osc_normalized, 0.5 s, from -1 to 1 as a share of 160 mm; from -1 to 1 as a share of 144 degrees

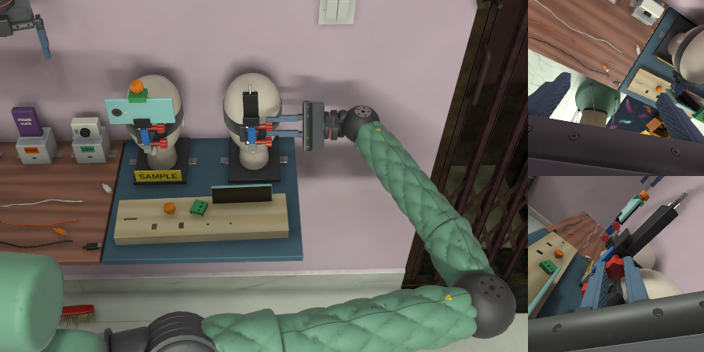R 624 -555 238, 26 97 0, 54 -14 83, 20. L 771 -43 436, 0 0 -100, 0 -100 0, 110. Camera -385 -261 1184, 66 -18 -73, -27 -96 -1

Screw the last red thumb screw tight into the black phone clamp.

[0.001, 0.002, -0.001, 0.110, 0.399, 0.000, 1.00, 0.001, -0.002, -0.001, 0.000, 0.000, 0.000, -1.00]
